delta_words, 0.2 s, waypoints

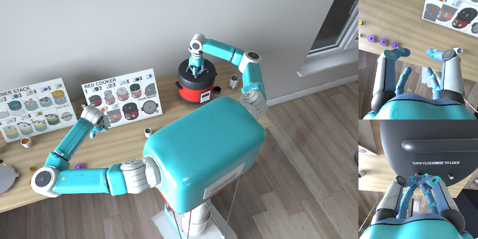R 90 1088 1152, -1 100 1, 95 2 -32, 6, tips 0 -7 122, 8 0 122, 0 13 123, -12 0 123. L -402 1035 717, -24 91 34, 20 -29 93, 48, tips 0 31 123, 30 0 123, 0 -31 123, -31 0 123. Base. Camera 1356, -1 80 59, 100 1 0

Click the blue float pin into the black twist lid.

R right 1 down 1 near 1 tipaway 0 close 6t498520486i473503479m496465470r535503471 L right 0 open 1t500500500i500500500m500500500r499500501 B500500500
